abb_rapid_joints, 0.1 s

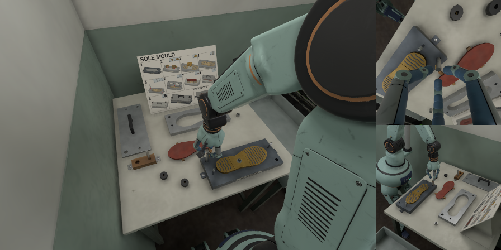R joints -1 8 129 -3 34 -12, 346 -2 964, 2 -3 -100, 96 26 1, 25, tips 0 -21 146, 17 10 146, -18 10 147. Torso joints 279. Base. Head -19 50. Camera 45 185 1526, 61 -21 -76, -32 -95 0
MoveAbsJ [-0.9,7.9,129.2,-3.2,34.4,-11.7], vmax, fine, tool0;
g_MoveTo 25.3;
Set_thumb [0.0,-20.9,146.4];
Set_index [17.2,10.4,146.3];
Set_middle [-18.3,10.2,146.8];
Set_torso [279.3];
Set_base [0.0,0.0,0.0];
Set_head [-18.6,49.8];

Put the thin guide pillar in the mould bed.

MoveAbsJ [-0.8,7.6,128.7,-2.8,35.7,-12.2], vmax, fine, tool0;
g_MoveTo 26.4;
Set_thumb [0.0,-21.0,146.4];
Set_index [17.7,10.6,146.3];
Set_middle [-19.0,10.9,146.8];
